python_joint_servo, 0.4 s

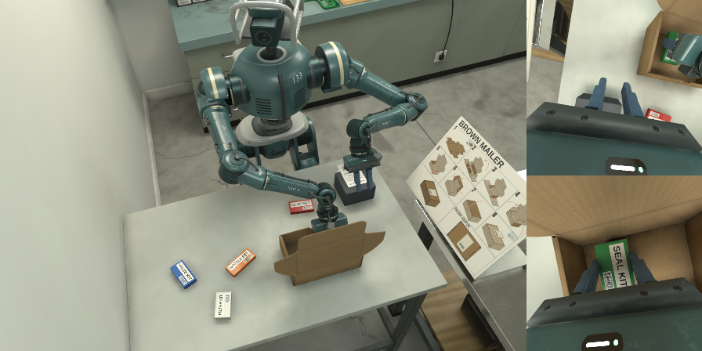R joints 82 2 -109 72 56 -64 -96, 569 39 57, 50 -1 -86, 0 -100 1, 54. L joints 49 53 -55 132 48 -96 -115, 420 201 159, 44 0 -90, 1 -100 0, 28. Torso joints 437. Base. Camera 1217 -277 1284, -64 11 -76, 25 96 -8
right.servo_j([1.428, 0.032, -1.895, 1.252, 0.970, -1.109, -1.669])
right.gripper.move(0.054)
left.servo_j([0.852, 0.922, -0.955, 2.311, 0.834, -1.668, -2.003])
left.gripper.move(0.028)
torso.move(0.437)
base.move(0.000, 0.000, 0.000)

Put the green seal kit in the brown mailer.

right.servo_j([1.360, 0.010, -1.922, 1.180, 0.921, -1.053, -1.663])
right.gripper.move(0.051)
base.move(0.000, 0.000, 0.001)
